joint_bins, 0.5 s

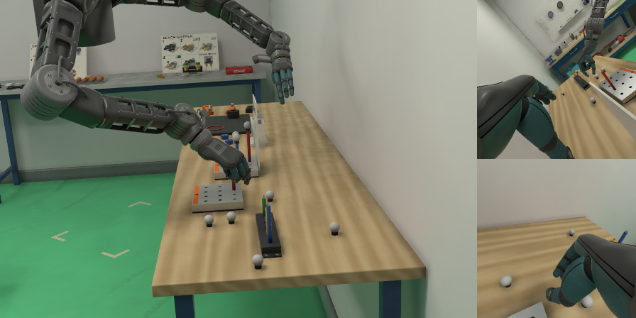R joints -14 50 -29 113 -11 -51 110, 428 -294 94, 30 32 -90, 74 -67 1, 10, tips 15 29 124, 15 65 125, 6 43 73, -10 40 66. L joints 86 30 -120 69 -7 43 71, 582 61 243, 7 -35 -93, 7 94 -34, 96, tips 15 12 123, 21 -106 124, 4 -106 125, -13 -107 122. Torso joints 552. Camera 398 -1871 585, 2 96 -27, 100 -3 -6

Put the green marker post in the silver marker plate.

125 155 149 95 161 184 131 27 128 128 128 128 128 128 128 128 128 128 128 128 128 128 128 128 128 128 128 255 128 128 128 128 128 128 128 128 128 128 128 128 128
